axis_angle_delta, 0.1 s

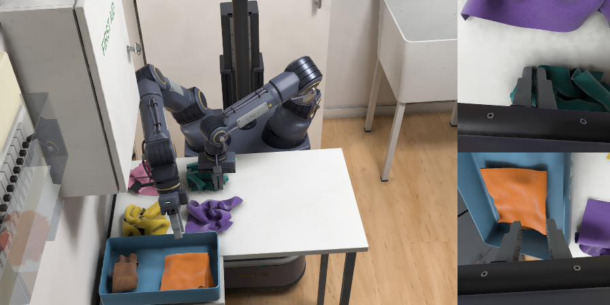R 674 -213 980, 43 13 -89, -90 4 -43, 30. L 422 -104 895, 0 0 -100, -6 -100 0, 5. Base. Camera 1709 -53 2169, -75 -1 -66, 3 100 -5

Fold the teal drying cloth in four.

right position: 0.0 0.0 0.0
left position: 0.0 0.3 0.9; rotation: -0.10 -0.14 0.98 0.1; gripper: 0.0
base: 0.0 0.0 0.0
